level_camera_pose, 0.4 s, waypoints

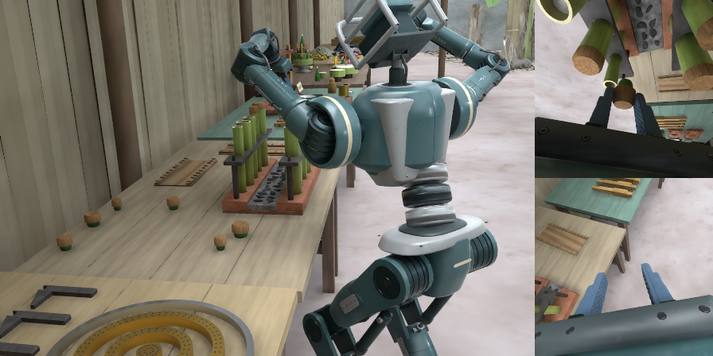R 442 211 2063, -21 68 70, 94 -6 34, 50. L 50 286 1921, 34 87 37, -74 0 67, 30. Base. Camera 1350, -1 30 95, 100 5 0
R611553766479568570594494534050 L512571730534587537426500567030 B500500500

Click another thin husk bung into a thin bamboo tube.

L528577738533586538425499566000
